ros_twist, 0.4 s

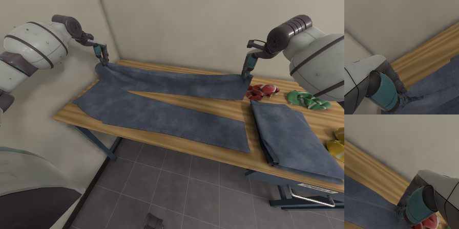R 917 -85 975, 1 0 -100, 98 18 1, 0, tips 21 46 153, 25 65 155, 6 60 154. L 742 779 948, 0 1 -100, -97 -24 0, 0, tips 21 -44 153, 28 -61 154, 7 -59 154. Base. Head 25 50. Camera 225 33 1319, 58 27 -77, 42 -91 0

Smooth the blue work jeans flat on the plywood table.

right_twist: {linear: {x: -0.096, y: -0.018, z: 0.063}, angular: {x: 0.00, y: 0.00, z: 0.00}}
right_gripper: {position: 0.000}
right_thumb: {thumb_x: 0.000, thumb_y: 0.000, thumb_z: 0.000}
right_index: {index_x: 0.000, index_y: 0.000, index_z: 0.000}
right_middle: {middle_x: 0.000, middle_y: 0.000, middle_z: 0.000}
left_twist: {linear: {x: -0.081, y: -0.016, z: 0.054}, angular: {x: 0.00, y: 0.00, z: -0.07}}
left_gripper: {position: 0.000}
left_thumb: {thumb_x: 0.000, thumb_y: 0.000, thumb_z: 0.000}
left_index: {index_x: 0.000, index_y: 0.000, index_z: 0.000}
left_middle: {middle_x: 0.000, middle_y: 0.000, middle_z: 0.000}
cmd_vel: {linear: {x: 0.000, y: 0.000}, angular: {z: 0.000}}
head: {pan: 0.00, tilt: 0.00}
